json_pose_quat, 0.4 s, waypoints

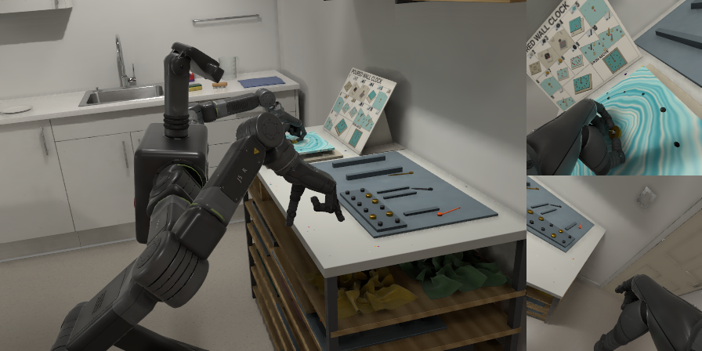R 339 -338 186, 0 0 -100, 100 0 0, 65, tips 15 -9 124, 15 99 126, 7 44 74, -10 40 66, -21 39 60. L 427 654 37, 0 0 -100, -97 -24 0, 9, tips 18 -30 107, 18 -63 108, 7 -45 63, -10 -42 56, -22 -42 50. Base. Camera 181 -1267 645, 5 93 -36, 99 -9 -7
{"right": {"position": [0.339, -0.338, 0.186], "rotation": [0.003, -0.707, -0.707, -0.001], "gripper": 0.065, "thumb": [0.015, -0.009, 0.124], "index": [0.015, 0.099, 0.126], "middle": [0.007, 0.044, 0.074], "ring": [-0.010, 0.040, 0.066], "little": [-0.021, 0.039, 0.060]}, "left": {"position": [0.427, 0.654, 0.037], "rotation": [0.002, 0.789, -0.615, 0.000], "gripper": 0.009, "thumb": [0.018, -0.030, 0.107], "index": [0.018, -0.063, 0.108], "middle": [0.007, -0.045, 0.063], "ring": [-0.010, -0.042, 0.056], "little": [-0.022, -0.042, 0.050]}, "base": [0.000, 0.000, 0.000]}

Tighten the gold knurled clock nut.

{"right": {"position": [0.339, -0.337, 0.186], "rotation": [0.002, -0.707, -0.707, -0.001], "index": [0.015, 0.103, 0.125], "ring": [-0.010, 0.040, 0.065]}, "left": {"position": [0.429, 0.653, 0.037], "rotation": [0.001, 0.540, -0.842, 0.003], "gripper": 0.000, "thumb": [0.018, -0.040, 0.102], "index": [0.020, -0.054, 0.103], "little": [-0.021, -0.041, 0.051]}}
